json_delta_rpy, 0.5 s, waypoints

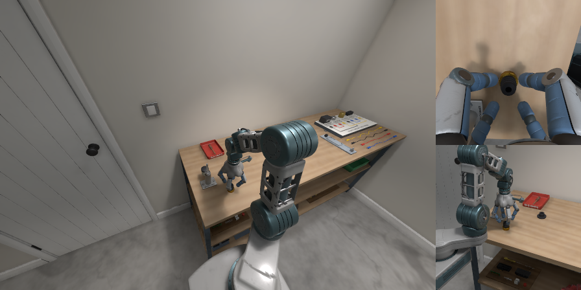R 451 -104 927, 0 0 -100, -78 63 0, 53, tips 0 -36 157, 36 0 158, 0 36 158, -36 0 158. Base. Camera 20 133 1573, 73 -27 -62, -35 -94 0

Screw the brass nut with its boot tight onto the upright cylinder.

{"arm": {"position": {"x": 0.2, "y": 0.0, "z": -47.5}, "rotation": {"roll": 0.0, "pitch": -0.1, "yaw": 0.0}, "thumb": {"thumb_x": 0.0, "thumb_y": 0.4, "thumb_z": -0.1}, "index": {"index_x": 0.1, "index_y": 0.0, "index_z": -0.1}, "middle": {"middle_x": 0.0, "middle_y": 0.1, "middle_z": -0.1}, "ring": {"ring_x": -0.1, "ring_y": 0.0, "ring_z": 0.0}}}
